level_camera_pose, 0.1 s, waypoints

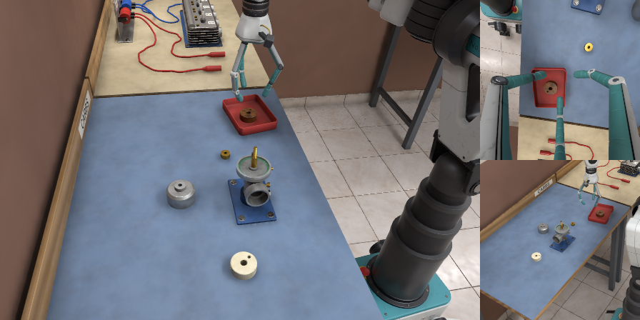R 45 502 851, 0 100 0, -99 0 14, 64, tips 0 -38 199, 33 19 199, -33 19 199. Camera 647, 3 66 75, 100 -4 0
R511626463500600500401500514064t500500500i500500500m500500500

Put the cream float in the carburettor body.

R510616439500600501401500515064t500501500i499500500
